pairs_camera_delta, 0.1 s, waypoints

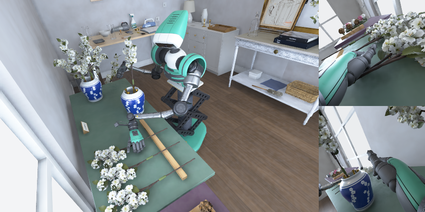R -290 -263 1419, 58 67 -45, -69 12 -71, 0, tips 64 96 79, 23 64 95, 5 66 100, -12 62 95, -30 56 82. L -156 291 1044, 2 97 25, -39 -22 89, 0, tips 64 -95 80, 22 -64 95, 5 -66 101, -12 -61 95, -30 -56 82. Base. Camera 1591, -9 -80 -60

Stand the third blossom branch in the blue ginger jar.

R: position x=-1 y=+1 z=+0 thumb thumb_x=+0 thumb_y=+0 thumb_z=+0 index index_x=+0 index_y=+0 index_z=+0 middle middle_x=+0 middle_y=+0 middle_z=+0 ring ring_x=+0 ring_y=+0 ring_z=+0 little little_x=+0 little_y=+0 little_z=+0 | L: position x=-9 y=-9 z=+15 rotation rx=+0.0 ry=+0.0 rz=+0.1 thumb thumb_x=+0 thumb_y=-1 thumb_z=+0 index index_x=+0 index_y=+0 index_z=+1 middle middle_x=+0 middle_y=+0 middle_z=+0 ring ring_x=+0 ring_y=+0 ring_z=+0 little little_x=+0 little_y=+0 little_z=+0 | base forward=+0 left=+0 turn_left=+0.0
